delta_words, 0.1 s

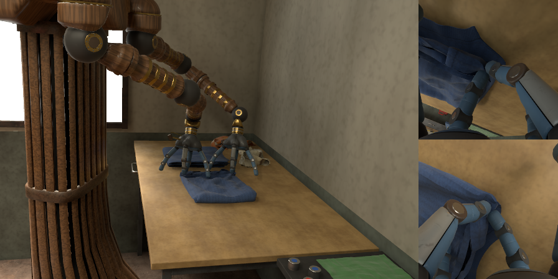R -75 643 1767, -9 91 -41, 18 42 89, 0, tips 0 -8 178, 115 0 177, 0 11 177, -115 0 177. L 158 642 1828, -8 90 -42, 18 43 89, 0, tips 0 8 180, 116 0 177, 0 -11 180, -116 0 177. Base. Camera 1484, 2 26 97, 100 -7 0

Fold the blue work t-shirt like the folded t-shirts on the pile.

R away 3t500505496i505500498m500492495r495500498 L left 1 up 1 away 3t500492494i505500498m500513492r496500498 B500500500
